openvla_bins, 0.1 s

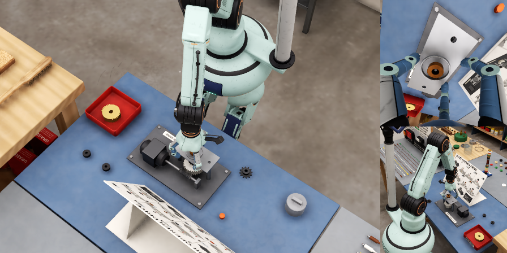R 3 96 1836, 0 55 83, -62 66 -43, 80, tips 0 -59 146, 36 24 146, -35 24 146. Base. Camera 1711, 0 -55 -84

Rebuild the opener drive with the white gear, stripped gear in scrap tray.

128 131 133 128 128 128 117 128 128 128 128 128 128 128 128 128 128 128 128
